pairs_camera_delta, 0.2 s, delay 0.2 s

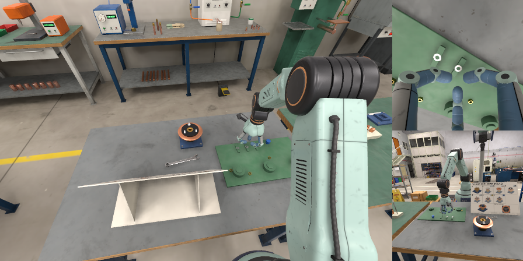R 264 60 814, 0 68 73, 99 -13 11, 22, tips 0 -19 133, 16 9 132, -17 10 132. Base. Camera 1551, 0 -69 -73

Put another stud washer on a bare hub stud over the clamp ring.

position x=+0 y=+24 z=+27 grip=-1 thumb thumb_x=+0 thumb_y=+0 thumb_z=+0 index index_x=+0 index_y=+0 index_z=+0 middle middle_x=+0 middle_y=+0 middle_z=+0 | base forward=+0 left=+0 turn_left=+0.0
